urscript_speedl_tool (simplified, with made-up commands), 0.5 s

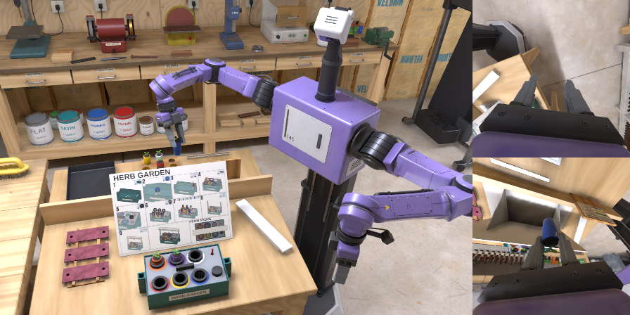R -185 837 1246, 25 93 -27, 75 0 66, 30. L 308 839 677, 0 100 0, -27 0 -96, 54. Base. Camera 1152, 2 59 81, 100 -4 0

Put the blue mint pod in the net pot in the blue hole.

right: speedl(in_tool([-0.211, -0.089, 0.010, 0.39, -0.01, 0.98]), a=5)
right: rq_move(181)
left: speedl(in_tool([0.000, 0.000, 0.000, 0.00, 0.00, 0.00]), a=5)
left: rq_move(107)
set_base([0.000, 0.000, 0.000])
